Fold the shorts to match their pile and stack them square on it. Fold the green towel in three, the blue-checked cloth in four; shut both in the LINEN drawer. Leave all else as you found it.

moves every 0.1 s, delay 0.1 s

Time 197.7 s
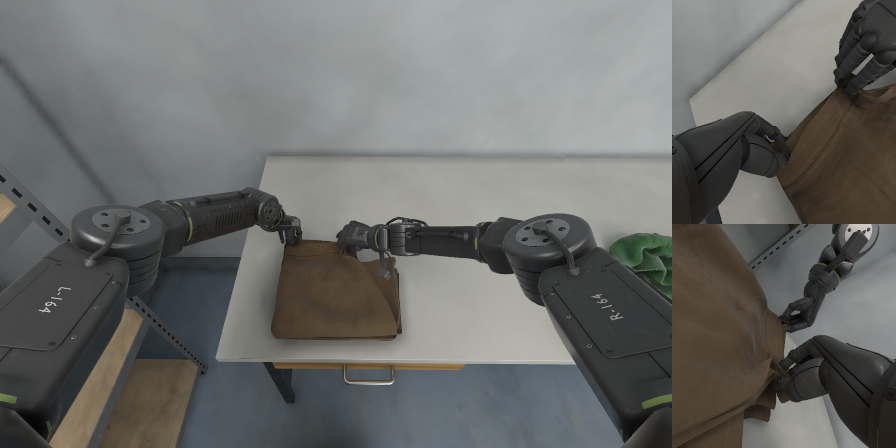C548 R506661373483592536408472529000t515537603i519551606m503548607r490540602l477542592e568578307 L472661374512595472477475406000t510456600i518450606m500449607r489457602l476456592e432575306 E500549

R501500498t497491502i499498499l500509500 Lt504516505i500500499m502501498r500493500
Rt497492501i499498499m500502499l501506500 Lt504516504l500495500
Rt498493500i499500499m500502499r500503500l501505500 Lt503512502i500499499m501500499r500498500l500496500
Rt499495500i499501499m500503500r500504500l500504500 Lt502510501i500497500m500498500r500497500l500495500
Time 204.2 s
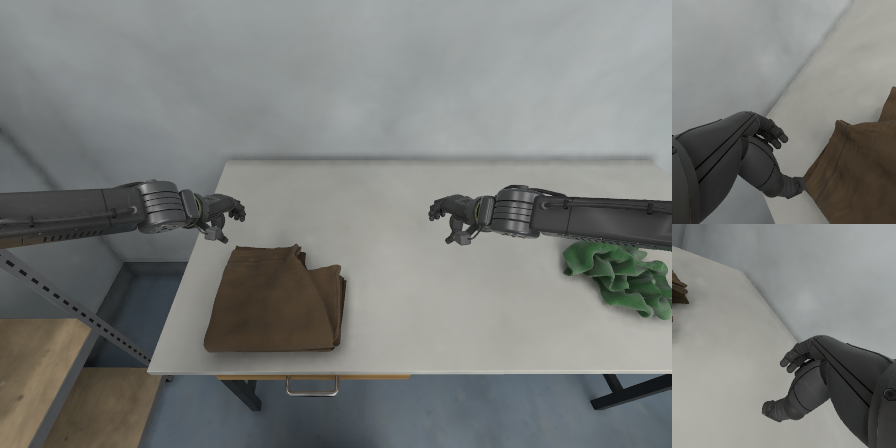C548 R557626361495599513465486593050t512508605i517570605m503571605r489571602l477572592e611549285 L442625359503600508467509406049t512492604i518429605m503430605r489429602l477427592e386549283 E500549

B512439497
B512437497
B512435497
B513432497
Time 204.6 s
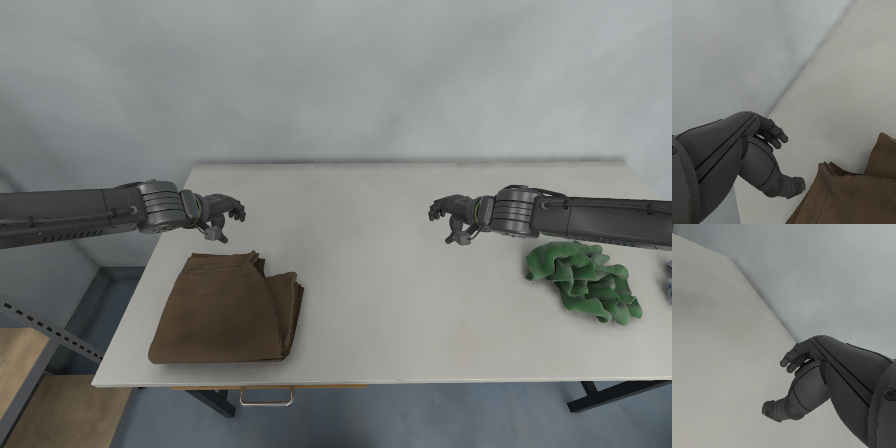C548 R557626361495599513465486593050t512508605i517570605m503571605r489571602l477572592e610549285 L442625359503600508467509406049t512492604i518429605m503430605r489429602l477427592e385549283 E500549

B513430497
B513429496
B513429496
B514428497
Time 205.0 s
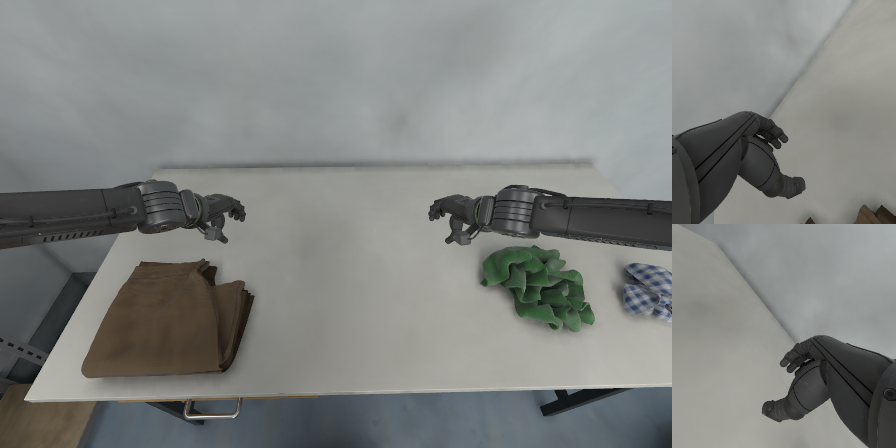C548 R557626361495599513465486593050t512508605i517570605m503571605r489571602l477572592e609549285 L442625359503600508467509406049t512492604i518429605m503430605r489429602l477427592e385549283 E500549

B514428497
B514429497
B513430496
B513431496
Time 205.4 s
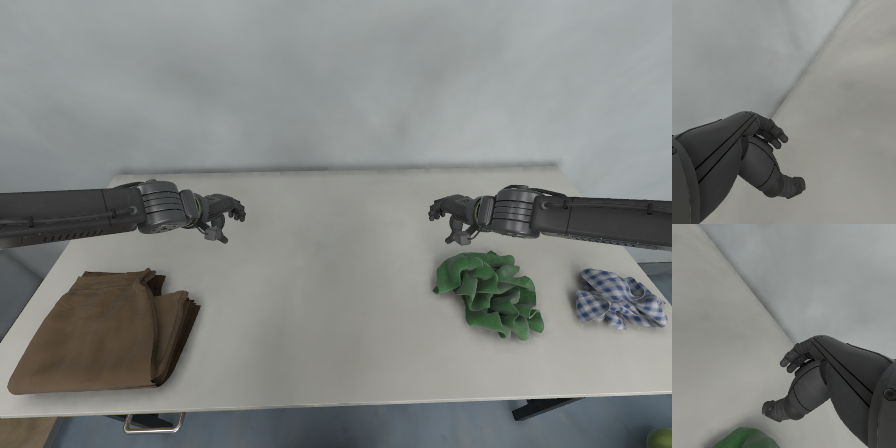C548 R557626361495599513465486593050t512508605i517570605m503571605r489571602l477572592e609549285 L442625359503600508467509406049t512492604i518429605m503430605r489429602l477427592e384549283 E500549

B513432497
B513434497
B512437497
B511440497
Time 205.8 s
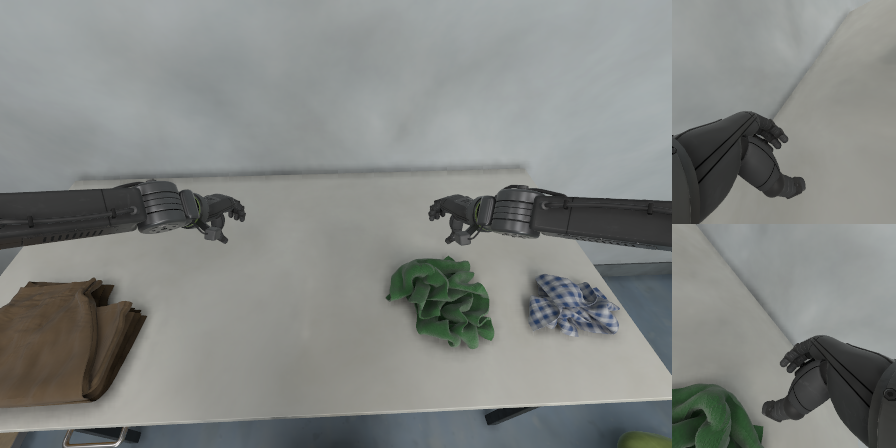C548 R557626361495599513465486593050t512508605i517570605m503571605r489571602l477572592e609549285 L442625359503600508467509406049t512492604i518429605m503430605r489429602l477427592e385549283 E500549

B511442498
B511446498
B510450497
B509454497
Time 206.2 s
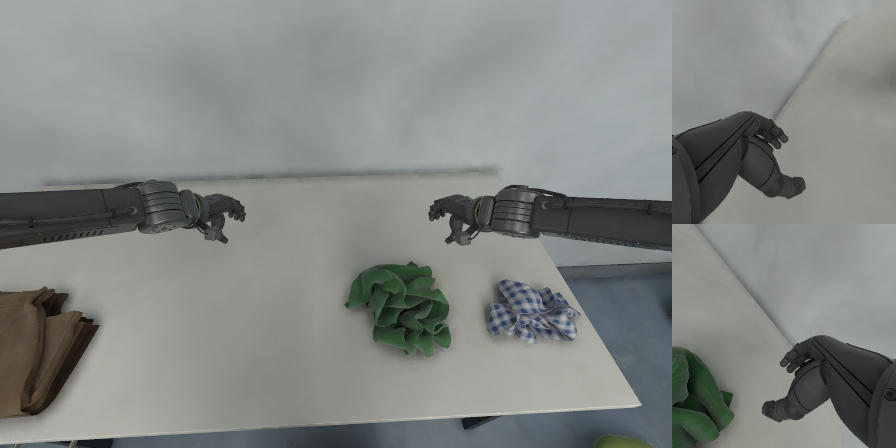C548 R557626361495599513465486593050t512508605i517570605m503571605r489571602l477572592e610549285 L442625359503600508467509406049t512492604i518429605m503430605r489429602l477427592e385549283 E500549

B508457498
B507462499
B506467499
B505472498
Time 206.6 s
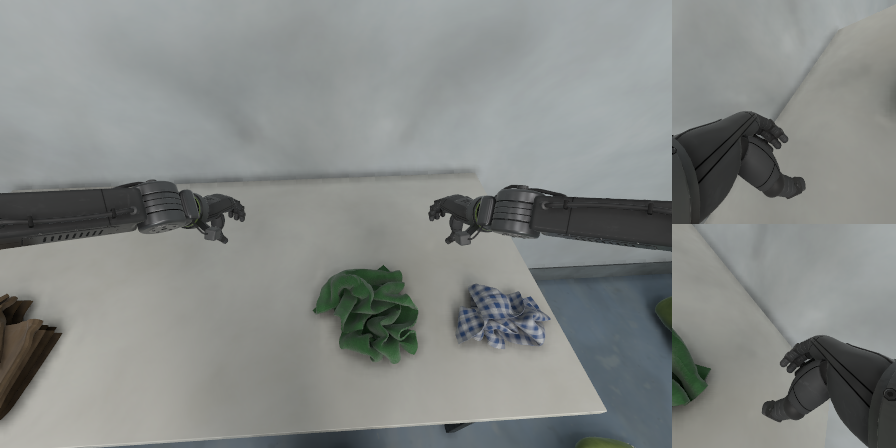C548 R557626361495599513465486593050t512508605i517570605m503571605r489571602l477572592e611549285 L442625359503600508467509406049t512492604i518429605m503430605r489429602l477427592e386549283 E500549

B504477499
L498500499 B503483499
B503488499
B502493499
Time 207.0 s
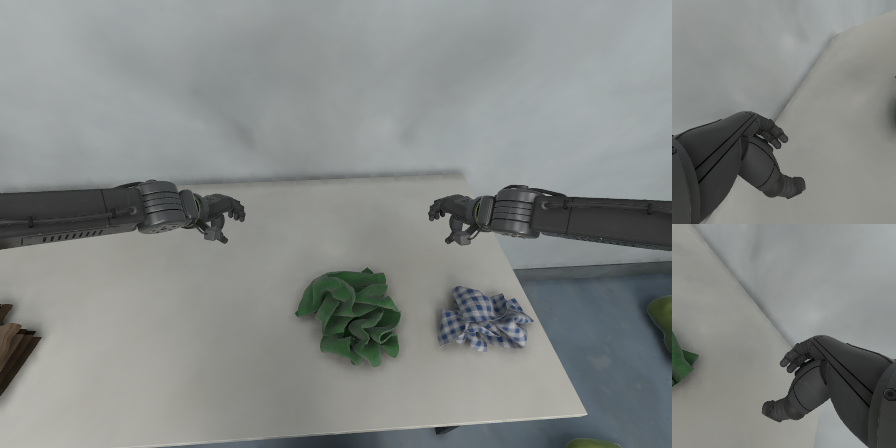C548 R557626361495599513465486593050t512508605i517570605m503571605r489571602l477572592e612549285 L442625359503600508467509406049t512492604i518429605m503430605r489429602l477427592e387549283 E500549

hold
hold
hold
hold
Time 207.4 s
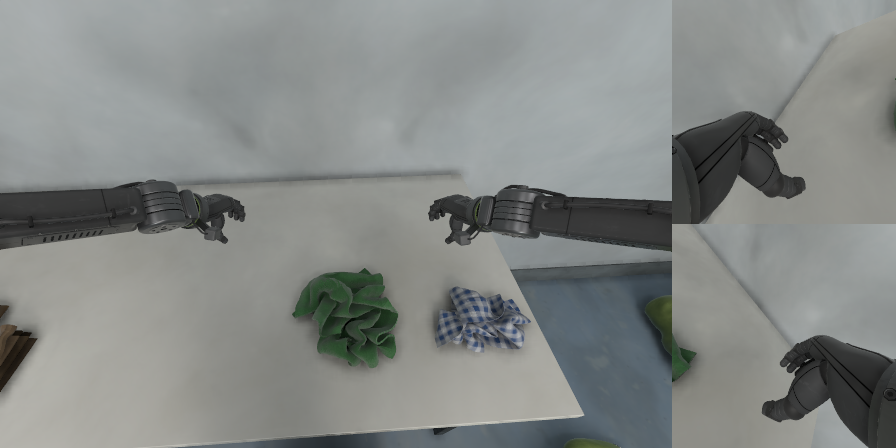C548 R557626361495599513465486593050t512508605i517570605m503571605r489571602l477572592e613549285 L442625359503600508467509406049t512492604i518429605m503430605r489429602l477427592e388549283 E500549

hold
hold
R494501501500501500500 L506501493500502500500
R485503502499502500500t500501500i500499500r500499500l500499500 L512503486500503500500l500501500
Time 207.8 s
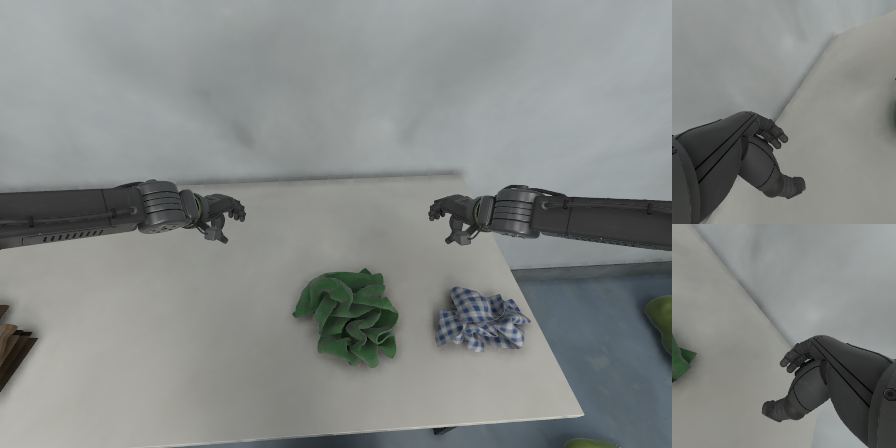C548 R557626361495599513465486593050t512508605i517570605m503571605r489571602l477572592e613549286 L442625359503600508467509406049t512492604i518429605m503430605r489429602l477427592e388549284 E500549

R475506504499503500500m500499500 L520507478500506500500
R469509506498504499500m501500500r500498500l500499500 L525510473499508500500
R465512507498505499500t500505500i500497500m500499500 L529512471499509500500
R465514507498505499500t500502500i500498500m500498500l500499500 L530514470499509500500i500501500
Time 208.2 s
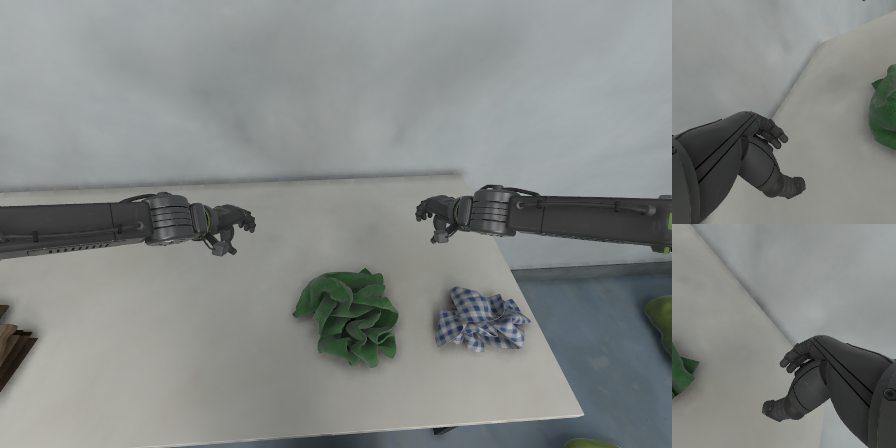C548 R549628363496599511468488594048t513509605i517569605m504570605r489570602l477571592e609551290 L449628352503600507460508409049t512492604i518429605m503430605r489429602l477428592e388551283 E500549

R467517507498505500500t500506500i500497500r500499500e470512525 L528517472499509500500
R469518506498505500500t500500499i500499500m500498500r500499500e471513522 L527518473499510500500
R470520506498505500500t500499500r500499500l500499500e469515521 L526519475499510500500
R472521505498506499500t500499500m500498500r500498500 L525520477499510501500r500501500
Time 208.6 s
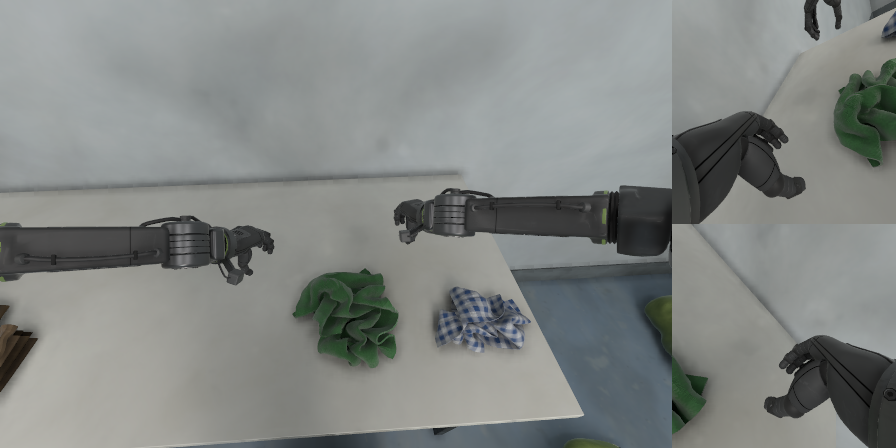C548 R537635365497600508474491596042t513513604i517567605m503568605r489569602l477570592e599555299 L459634343503600506450507414049t512492604i518430605m503430605r489429602l477428592e390556285 E500549

R474522505498505499500l500499500 L524521479500509501500
R475524504498505499500t500501500i500499500m500498500l500499500 L523522481500509500500
R476525504498505500500t500505500i500498500r500499500l500499500 L522523483499509500500
R477525504498505500500t500501500r500499500 L522523484499510500500t500498500l500501500
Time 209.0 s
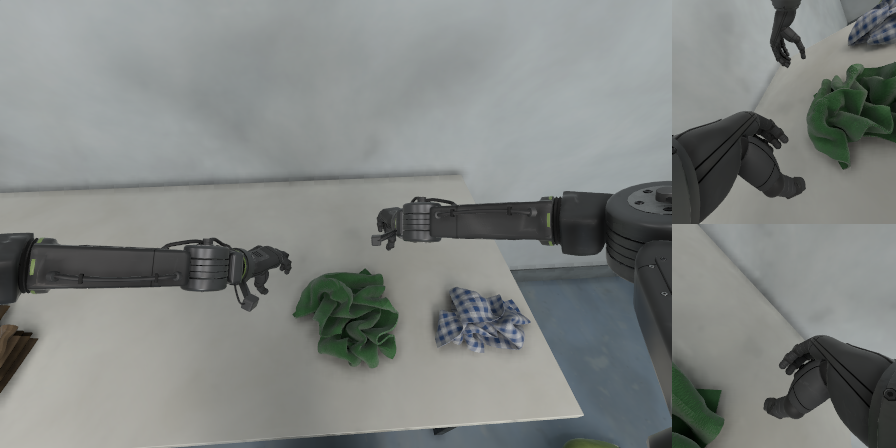C548 R529642367499600506480494598042t513512604i517567605m503566605r489567602l477569592e589562304 L467641337503600505442506419049t512492604i518430605m503430605r489430602l477428592e393561287 E500549

R479527504497506499500t500504500i500498500m500498500l500499500 L521525486499509500500t500499500m500501500e516517511
R480529504496506499500t500501500i501500500m500499500r500499500e465519509 L520527487500507500500m500500501r500501500e516519510
R483533503495506499500t500499500r500499500l500499500e464520507 L517530490500505500500i500501500m500501500
R487535502495506500500e466522504 L514531492500505500500m500501500
